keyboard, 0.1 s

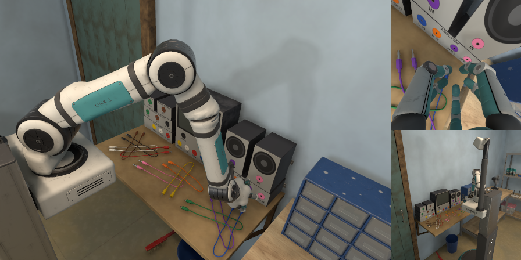R 238 742 686, 47 68 56, 61 20 -76, 36, tips 0 -26 146, 25 -8 146, 15 21 147, -15 21 147, -25 -8 146. Base. Camera 853, 4 55 83, 100 -7 0

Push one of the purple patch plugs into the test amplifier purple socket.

> a7 f12 w6 q4 j1 x1
